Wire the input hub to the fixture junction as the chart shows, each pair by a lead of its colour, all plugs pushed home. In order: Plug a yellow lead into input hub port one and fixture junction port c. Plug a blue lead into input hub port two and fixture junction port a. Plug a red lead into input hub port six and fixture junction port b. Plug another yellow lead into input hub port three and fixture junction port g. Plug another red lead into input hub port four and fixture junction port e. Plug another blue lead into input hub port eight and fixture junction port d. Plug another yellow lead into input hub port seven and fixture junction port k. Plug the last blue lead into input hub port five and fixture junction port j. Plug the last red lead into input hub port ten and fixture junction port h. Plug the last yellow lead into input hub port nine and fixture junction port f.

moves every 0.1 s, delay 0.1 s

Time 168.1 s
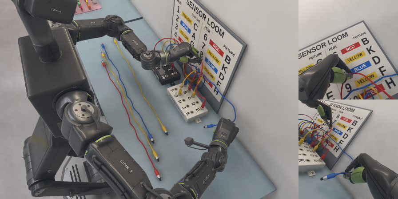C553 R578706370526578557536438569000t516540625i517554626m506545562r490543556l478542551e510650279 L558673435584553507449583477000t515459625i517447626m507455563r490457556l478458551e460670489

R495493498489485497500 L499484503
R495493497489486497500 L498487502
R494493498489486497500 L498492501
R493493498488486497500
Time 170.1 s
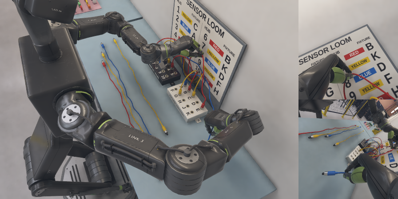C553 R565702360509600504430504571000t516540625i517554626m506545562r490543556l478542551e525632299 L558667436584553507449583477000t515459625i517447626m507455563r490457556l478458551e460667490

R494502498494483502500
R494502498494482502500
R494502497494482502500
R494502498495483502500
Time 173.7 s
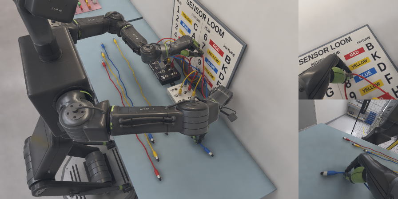C553 R556725362509596472405500467000t517540625i517554626m506545562r490543556l478542551e534642338 L558667436584553507449583477000t515459625i517447626m507455563r490457556l478458551e460667490

hold
hold
R499500501t500518493
R499501501t500517493
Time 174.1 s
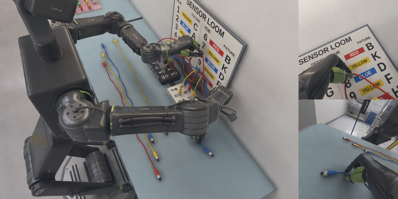C553 R556725362509596472405500467000t517540625i517554626m506545562r490543556l478542551e534643338 L558667436584553507449583477000t515459625i517447626m507455563r490457556l478458551e460667490

Rt500511496i501489496m500499503r500499502l500500501
Rt499499498i499501498m500498507r500499504l501498505
Rt498492499i498509499m500499507r501497507
Rt499490499i498511499m500499506r500498508l501498506
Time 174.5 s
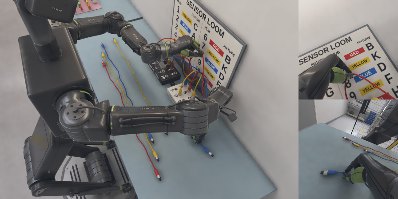C553 R556725362509596472405500467000t516538625i516555626m506544567r490542559l478540554e534643338 L559667436584553507449583477000t515459625i517447626m507455563r490457556l478458551e460667490

Rt499490500i498510500r500499505l500499504
Rt500495500i499504500m500500502r500501503l500500503
Rt500499500m500500502r500500502
Rt500499500i500501500m500500502r500500501
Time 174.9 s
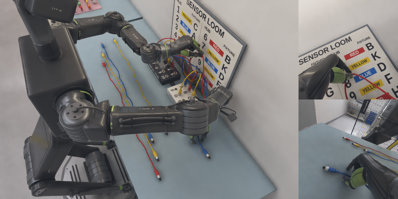C553 R556725362509596472405500467010t515529624i515565625m506543572r490541566l478539559e534643338 L558667436584553507449583477000t515459625i517447626m507455563r490457556l478458551e460667490

R499496501m500500502
R499493501m500500502
R498491500
R497490499498499499500
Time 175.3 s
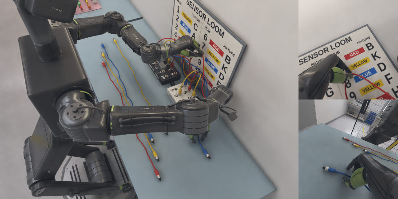C553 R556723363509596472405500467011t515528624i515566625m506543574r490540566l479539559e534642338 L559667436584553507449583477000t515459625i516447626m507455563r490457556l478458551e460667490

R497490499494495498500
R498490499491491497500
R502491498489490496500
R505493496488489496500
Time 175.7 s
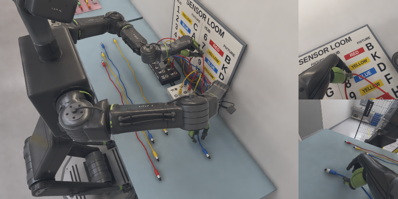C553 R557719361517591463410499457011t515528624i515566625m506543574r490540566l479539559e533639342 L558667436584553507449583477000t515459625i516447626m507455563r490457556l478458551e460667490

R508495495488489495500
R509496494489489495500
R507499495489489496500
R503502496489490496500
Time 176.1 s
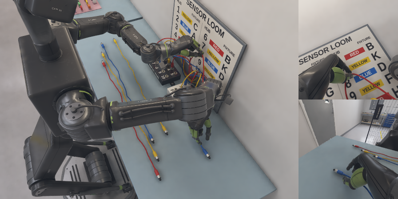C553 R561718359530582452418496443011t515528624i515566625m506543574r490540566l479539559e533639348 L558667436584553507449583477000t515459625i516447626m507455563r490457556l478458551e460667490

R501503496490491496500
R500503497491492497500
R499502498
R499500499499499499500
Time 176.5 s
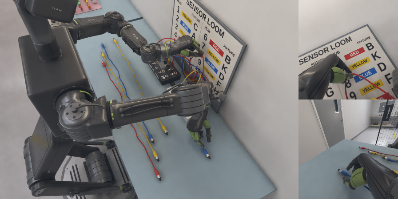C553 R562720357539574446425492435011t515528624i515566625m506543574r490540566l479539559e532641352 L558667436584553507449583477000t515459625i516447626m507455563r490457556l478458551e460667490

hold
hold
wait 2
R498501495500503500500
R498504489499507500500
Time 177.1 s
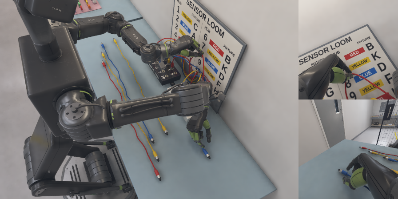C553 R562720357539574446424493435011t515528624i515566625m506543574r490540566l479539559e532641352 L558667436584553507449583477000t515459625i516447626m507455563r490457556l478458551e460667490

R499508488499510500500
R500511490500510500500
R499511494500506500500
R499510497500503500500
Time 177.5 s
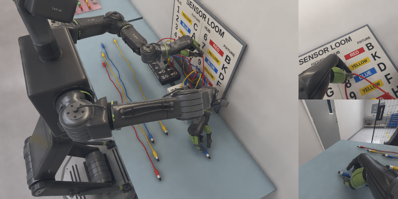C553 R562724352531574440416492446011t515528624i515566625m506543574r490540566l479539559e532647351 L559667436584553507449583477000t515459625i516447626m507455563r490457556l478458551e460667490

R499508500
R499505501e499510501
R499504500e499508499
hold
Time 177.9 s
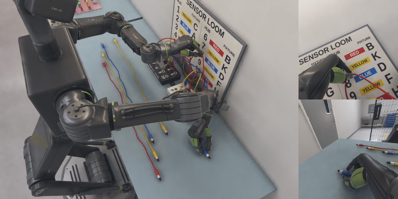C553 R562727353530574440415492447010t518530624i515566625m506543574r490540566l479539559e532650351 L558667436584553507449583477000t515459625i516447626m507455563r490457556l478458551e460667490

R499502498t495497501
Rt494497501
Rt495501501i500496500
Rt496502500 L499499499
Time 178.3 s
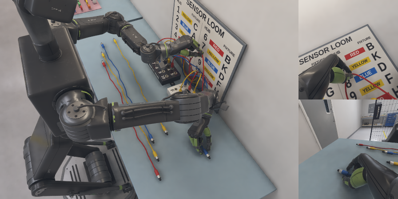C553 R562727353531574440415492447009t519530624i515566625m506543574r490540566l479539559e532650351 L558667436584553507449583477000t515459625i516447626m507455563r490457556l478458551e460667490

Rt496503500i500496500
Rt496504500i500495500
hold
Rt496504500i500495500
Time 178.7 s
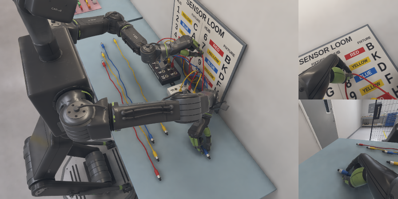C553 R562727353531574440415492447004t519533625i515560626m506543574r490540566l479539559e532650351 L558667436584553507449583477000t515459625i516447626m507455563r490457556l478458551e460667490

Rt496504500
Rt496504499i500496499
Rt497509497i502491497m500500497r500500498l500500498
Rt497514495i502486495r500500497l501500497
Rm500500497
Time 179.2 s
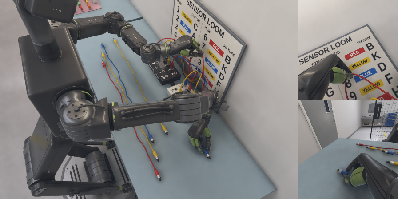C553 R562727353531574440415492447001t519534624i516558625m506543572r490540564l478539558e532650351 L558667436584553507449583477000t515459625i516447626m507455563r490457556l478458551e460667490

Rt497515495i502486495m500500497r500500497l501501498
Rm500500497r500500497l501500498
Rm500500497l500500498
Rm500500497r500500497l500500498
R498500498
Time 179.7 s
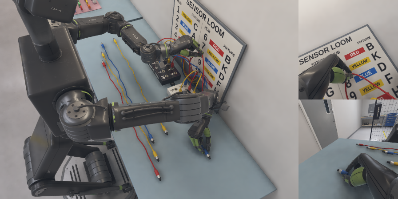C553 R562727353530574440415492447001t519534624i516558625m507544568r490540561l479540554e532650351 L558667436584553507449583477000t515459625i516447626m507455563r490457556l478458551e460667490

R498494499m500500497r500501497l500501498
R497487499500500500500
R496479499501501499500t499512496i502488496m500500497r500501498l500501498
R495475499503503499500t500508498i501492498m500500497r500501498
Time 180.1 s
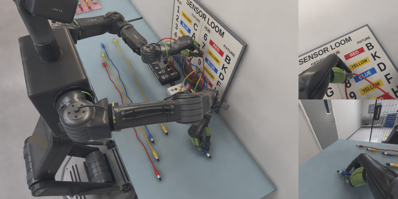C553 R561722352530574440415493448001t516535624i516558626m507544565r490541558l478541552e533645349 L559667436584553507449583477000t515459625i516447626m507455563r490457556l478458551e460667490

R495474499506507498500t501506498i501493498m500501498
R496475500510510496500m500501500r499501500
R497478501512512495500l500500501
R497480503513513494500t501507498m500500501
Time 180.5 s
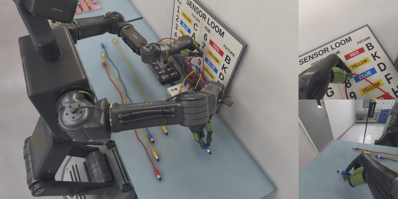C553 R560712353527580447409504460003t517534624i516558626m507545564r490542557l478541552e533636339 L558667436584553507449583477000t515459625i516447626m507455563r490457556l478458551e460667490

R497482505513513495500
R497483507513513495500
R496483509513513495500
R496483510512512495500
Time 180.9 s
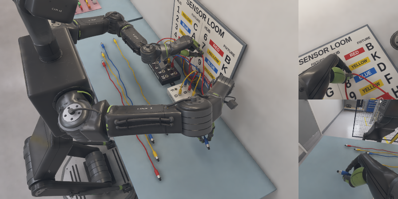C553 R559705356524588459403518481002t517534624i516558626m507544564r489542557l478541552e532630329 L558667436584553507449583477000t515459625i516447626m507455563r490457556l478458551e460667490

R496484511512512495500
R496485512513513494500
R496486513513513494500
R495487513513513495500
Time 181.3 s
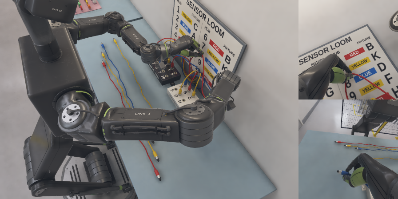C553 R558699362525592471404527504002t517534624i516558626m507544564r489542557l478541552e530626320 L558667436584553507449583477000t515459625i516447626m507455563r490457556l478458551e460667490

R495488515513513495500
R495491516513512495500
R494493517513512495500
R493494518513513494500
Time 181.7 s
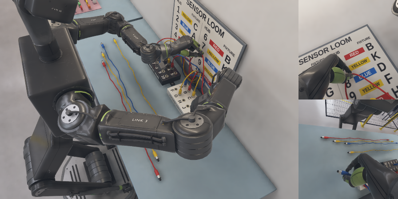C553 R556695369528595484409532528002t517534624i516558626m507544564r489542557l478541552e528625312 L558667436584553507449583477000t515459625i516447626m507455563r490457556l478458551e460667490

R493496520513513494500
R494498522513512495500t502508498m500500501e496499490
R494500523513512495500
R493501524513512494500t502509498i501491497m499500500
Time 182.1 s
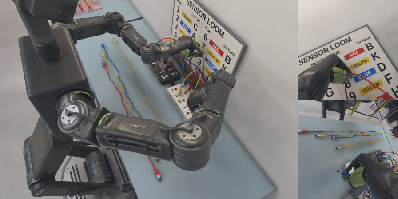C553 R554695379534594496420531551002t518534624i516558626m507544565r489542557l478541552e526625306 L558667436584553507449583477000t515459625i516447626m507455563r490457556l478458551e460667490

R493502524513512495500t502510497i502490496m500500499r500501499l501500499
R494502524513512495500t501512497i502489496m500501498
R495502523513513494500t501513496i502488496
R496503523513513494500t500515495i502486495r500501499
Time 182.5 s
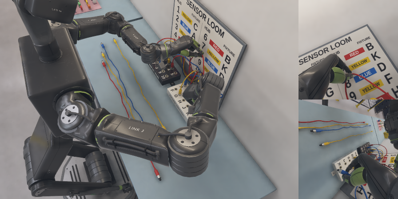C553 R552696390542591507434526571002t520535625i516558625m507545563r490543557l479541552e525626304 L558667436584553507449583477000t515459625i516447626m507455563r490457556l478458551e460667490

R498504522513512494500t500514495l500501499
R500505521513512494500
R503505521512512495500
R506507523511510496500
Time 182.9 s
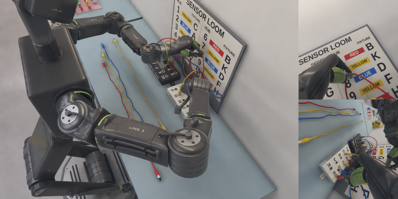C553 R554698399551585514451515586001t520535624i516558626m507545563r490543556l478542551e526626305 L558667436584553507449583477000t515459625i516447626m507455563r490457556l478458551e460667490

R508509524507506497500e509510518
R510510522
R510511517
R509510511
